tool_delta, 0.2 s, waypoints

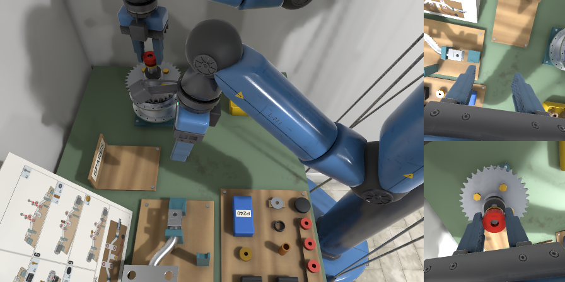R -132 476 568, 0 100 0, 99 0 -17, 35. L -43 465 316, -25 97 0, 1 0 100, 60. Base. Camera 676, 3 83 56, 100 -4 0

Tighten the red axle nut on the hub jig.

R499499500501500559494 L500500500500500500500 B500500500
